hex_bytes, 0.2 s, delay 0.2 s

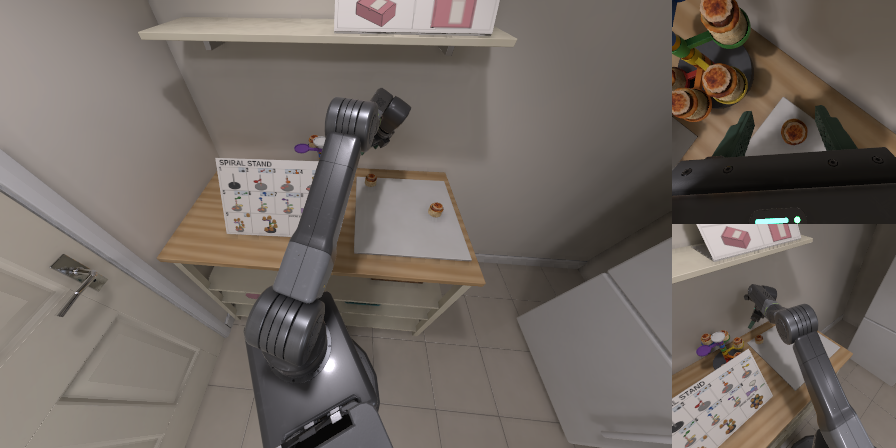R 144 542 881, -30 87 39, 80 0 60, 69. Base. Head -24 50. Camera 1578, 0 77 64, 100 0 0

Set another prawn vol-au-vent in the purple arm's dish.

6B582D98E8178027ED5FF800800800800800
